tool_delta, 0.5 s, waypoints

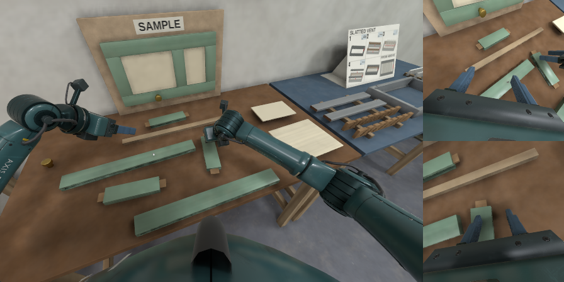R 17 456 479, -15 79 59, 97 0 25, 53. L -284 347 412, 29 71 64, 91 0 -41, 80. Base. Head 0 45. Camera 490, 0 70 71, 100 0 0

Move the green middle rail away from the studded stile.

R498501502499500499517 L500499500 B500500500 E499499
